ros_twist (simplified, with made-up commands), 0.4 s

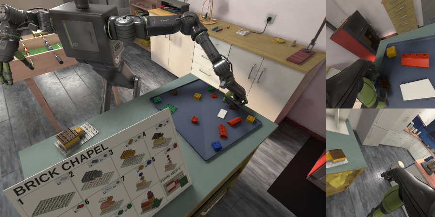R 378 -130 227, 0 0 -100, 100 0 0, 96, tips 15 -12 123, 21 106 124, 4 106 125, -13 107 122, -28 104 102. L 121 800 20, 1 1 -100, -6 -100 -1, 22, tips 17 -21 107, 17 -72 107, 6 -43 70, -10 -40 61, -22 -40 55. Base. Camera 859 588 626, -71 -16 -69, -22 98 1

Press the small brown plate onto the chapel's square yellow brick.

right_twist: {linear: {x: 0.000, y: 0.000, z: 0.000}, angular: {x: 0.00, y: 0.00, z: 0.00}}
right_gripper: {position: 0.096}
right_thumb: {thumb_x: 0.000, thumb_y: 0.000, thumb_z: 0.000}
right_index: {index_x: 0.000, index_y: 0.000, index_z: 0.000}
right_middle: {middle_x: 0.000, middle_y: 0.000, middle_z: 0.000}
right_ring: {ring_x: 0.000, ring_y: 0.000, ring_z: 0.000}
right_little: {little_x: 0.000, little_y: 0.000, little_z: 0.000}
left_twist: {linear: {x: 0.000, y: -0.001, z: 0.024}, angular: {x: 0.00, y: 0.00, z: 0.00}}
left_gripper: {position: 0.023}
left_thumb: {thumb_x: -0.001, thumb_y: 0.000, thumb_z: -0.002}
left_index: {index_x: 0.000, index_y: -0.002, index_z: 0.002}
left_middle: {middle_x: 0.000, middle_y: 0.000, middle_z: 0.005}
left_ring: {ring_x: 0.002, ring_y: 0.002, ring_z: 0.007}
left_little: {little_x: 0.000, little_y: 0.002, little_z: 0.009}
cmd_vel: {linear: {x: 0.000, y: 0.000}, angular: {z: 0.000}}
